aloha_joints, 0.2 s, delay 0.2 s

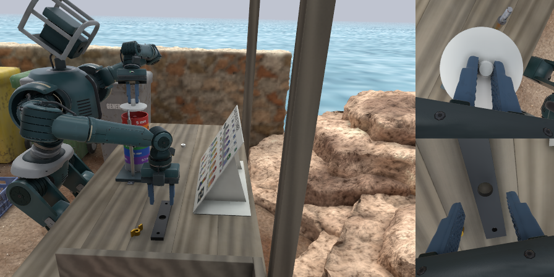R joints 111 59 -124 97 -80 72 -58, 469 -339 74, 0 1 -100, 100 3 0, 51. L joints 115 36 -78 127 -67 70 22, 299 -1 303, 12 -49 -87, -97 -26 1, 17. Torso joints 301. Base. Camera 645 -1167 613, -4 93 -37, 100 5 2
[2.009, 0.631, -1.362, 2.215, -1.176, 1.215, 0.376, 0.15, 1.936, 1.021, -2.169, 1.691, -1.403, 1.265, -1.017, 0.46, 0.301, 0.000, 0.000, 0.000]

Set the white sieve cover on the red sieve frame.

[2.001, 0.629, -1.372, 2.216, -1.193, 1.209, 0.383, 0.00, 1.929, 1.022, -2.170, 1.682, -1.404, 1.257, -1.018, 0.46, 0.301, 0.000, 0.000, 0.000]
